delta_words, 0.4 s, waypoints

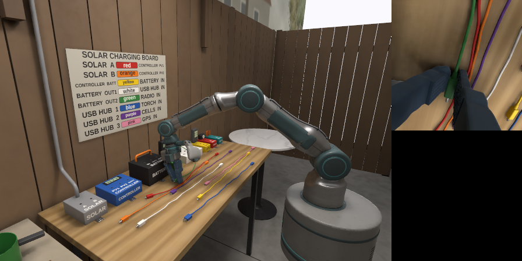R -76 501 935, 19 97 -15, 82 -25 -51, 11. Base. Camera 513, 0 27 96, 100 0 0

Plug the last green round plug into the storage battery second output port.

R right 5 up 61 near 2 tipaway 8 ccw 3 tipleft 3 close 11
